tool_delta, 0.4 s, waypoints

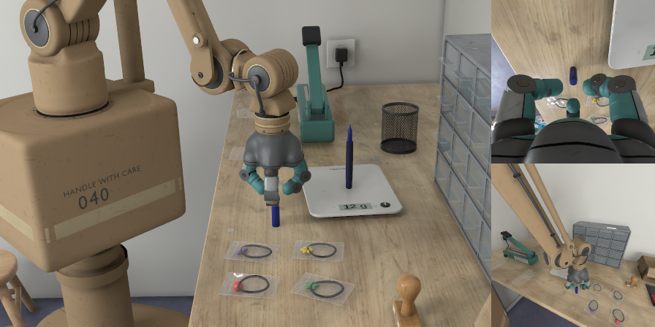R 29 494 1033, 0 100 0, 80 0 -61, 32, tips 0 -27 109, 23 13 109, -23 13 110. Camera 560, -2 39 92, 100 5 0

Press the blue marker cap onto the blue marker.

R501501542500500500499t500500500i499500500m500499500
